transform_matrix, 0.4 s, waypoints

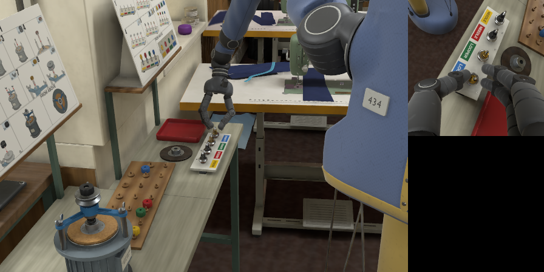R -113 -899 76, 43 35 -83, 84 -49 23, 19, tips 0 -22 176, 15 20 178, -15 20 178. Base. Camera 1063 538 936, -55 -71 -44, -78 63 -4
matrix: 0.329 0.838 0.435 -0.113 0.799 -0.493 0.345 -0.899 0.503 0.234 -0.832 0.076; gripper: 0.019; thumb: 0.000 -0.022 0.176; index: 0.015 0.020 0.178; middle: -0.015 0.020 0.178
base: 0.000 0.000 0.000

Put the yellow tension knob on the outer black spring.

matrix: 0.338 0.856 0.391 -0.082 0.823 -0.471 0.317 -0.881 0.456 0.215 -0.864 0.101; gripper: 0.033; thumb: 0.000 -0.029 0.176; index: 0.015 0.027 0.178; middle: -0.015 0.027 0.178
base: 0.000 0.000 0.001
